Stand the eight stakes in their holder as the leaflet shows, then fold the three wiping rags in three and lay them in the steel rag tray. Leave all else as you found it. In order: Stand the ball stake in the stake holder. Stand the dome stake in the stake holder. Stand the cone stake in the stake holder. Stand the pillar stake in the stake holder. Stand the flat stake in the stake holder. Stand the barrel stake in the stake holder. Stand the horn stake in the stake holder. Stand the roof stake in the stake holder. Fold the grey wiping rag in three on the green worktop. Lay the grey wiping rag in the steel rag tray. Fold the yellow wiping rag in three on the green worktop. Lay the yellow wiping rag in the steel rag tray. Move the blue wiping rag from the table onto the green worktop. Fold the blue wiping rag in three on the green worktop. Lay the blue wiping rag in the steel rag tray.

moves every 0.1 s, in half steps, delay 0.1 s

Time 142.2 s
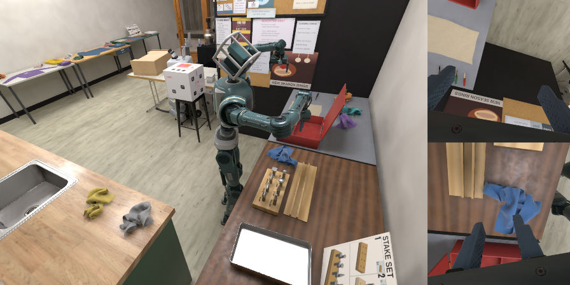C537 R610677503500600500401500513038e567628441 L613636646515591538407500537110e557606679

hold
hold
hold
L501502498500504500500
L504504493501512504500
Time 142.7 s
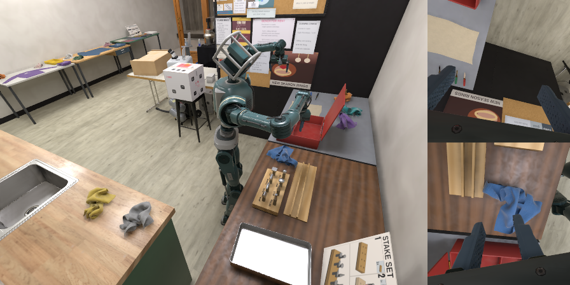C537 R610677503500600500401500513038e566628441 L613635646515591538407500537110e557607679

L509506487504520507500
L514508480505528511500
L516512473505538513500e524498488
L517514469506546517500e528500487
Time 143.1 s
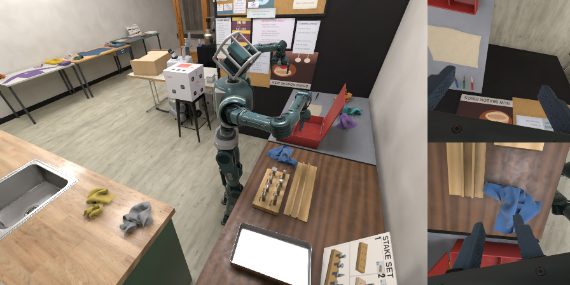C537 R610677503500600500401500513038e566628441 L615637643515591538414494550110e559605678

L518520465509552518500e531498484
L521524458507558521500e535500481
L522528454508566525500e538502478
L522532447508572525500e542504477
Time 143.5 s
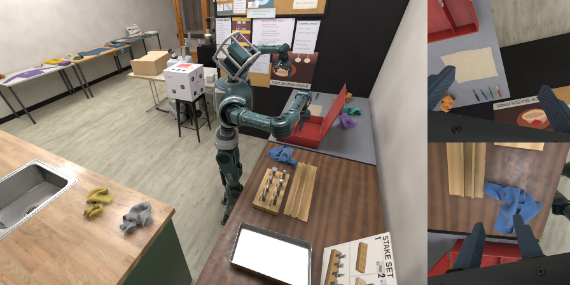C537 R610677503500600500401500513038e566628441 L619641635516592536442479578110e566605674

L521536441507576527500e545508475
L517542436505578528500e547514474
L514544433503582528500e549520472
L510546432503584528500e547522472
